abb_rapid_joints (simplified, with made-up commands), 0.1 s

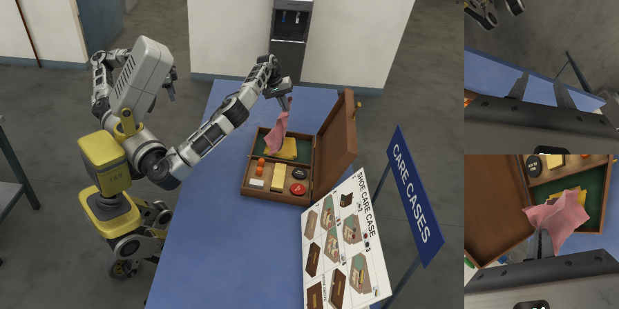R joints 123 9 -121 44 102 -92 -13, 621 -205 234, 29 -36 -89, -56 69 -46, 3. L joints 119 68 -90 122 109 -96 23, 363 245 162, 17 -11 -98, 56 83 0, 50. Torso joints 281. Base. Camera -318 -983 1037, 49 57 -66, 78 -63 3
T_ROB_R: MoveAbsJ [122.8,9.1,-120.9,44.1,102.2,-92.5,-12.6], v10, fine, tool0;
T_ROB_R: g_MoveTo 3.5;
T_ROB_L: MoveAbsJ [118.6,67.8,-90.1,121.8,109.2,-95.6,22.5], v10, fine, tool0;
T_ROB_L: g_MoveTo 49.9;
Set_torso [281.3];
Set_base [0.0,0.0,0.0];

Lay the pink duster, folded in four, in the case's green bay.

T_ROB_R: MoveAbsJ [120.9,10.6,-122.7,45.4,98.1,-88.1,-12.0], v200, fine, tool0;
T_ROB_R: g_MoveTo 0.0;
